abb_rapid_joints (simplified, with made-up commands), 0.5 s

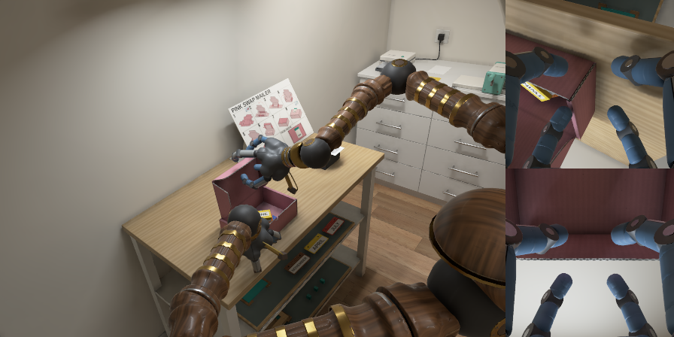R joints 28 99 -100 119 27 -84 56, 791 2 1054, 91 3 -41, 27 72 64, 71, tips 0 -46 179, 46 0 178, 0 45 178, -45 -1 178. L joints 59 87 -101 122 69 -51 30, 668 139 864, 37 -40 -84, -66 51 -54, 72, tips 0 46 179, 46 0 179, 0 -46 178, -46 0 179. Torso joints 218. Base. Camera 57 703 1683, 60 -59 -54, -74 -67 -10
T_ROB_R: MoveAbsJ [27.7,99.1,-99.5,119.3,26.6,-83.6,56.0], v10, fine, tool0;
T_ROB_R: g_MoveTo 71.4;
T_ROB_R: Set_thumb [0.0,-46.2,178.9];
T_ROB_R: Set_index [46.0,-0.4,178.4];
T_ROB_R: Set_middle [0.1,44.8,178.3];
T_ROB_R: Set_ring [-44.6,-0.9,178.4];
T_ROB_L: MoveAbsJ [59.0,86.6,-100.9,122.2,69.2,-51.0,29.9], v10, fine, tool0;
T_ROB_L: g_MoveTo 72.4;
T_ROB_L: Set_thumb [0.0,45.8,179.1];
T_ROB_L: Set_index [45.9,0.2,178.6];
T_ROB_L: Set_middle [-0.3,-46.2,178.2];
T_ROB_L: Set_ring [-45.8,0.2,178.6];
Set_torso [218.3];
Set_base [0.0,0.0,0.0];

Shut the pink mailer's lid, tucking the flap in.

T_ROB_R: MoveAbsJ [27.9,103.0,-89.1,110.0,57.6,-80.4,40.4], v100, fine, tool0;
T_ROB_R: g_MoveTo 72.2;
T_ROB_R: Set_thumb [0.0,-47.0,178.7];
T_ROB_R: Set_index [46.7,0.2,179.2];
T_ROB_R: Set_middle [0.2,45.1,178.5];
T_ROB_R: Set_ring [-45.6,-0.7,178.5];
T_ROB_L: MoveAbsJ [58.1,86.7,-101.5,121.4,70.3,-51.8,29.6], v10, fine, tool0;
T_ROB_L: g_MoveTo 57.6;
T_ROB_L: Set_thumb [0.0,45.4,178.9];
T_ROB_L: Set_index [46.3,0.2,178.7];
T_ROB_L: Set_middle [0.7,-33.2,176.2];
T_ROB_L: Set_ring [-45.6,0.2,178.6];
Set_base [0.1,0.0,0.0];
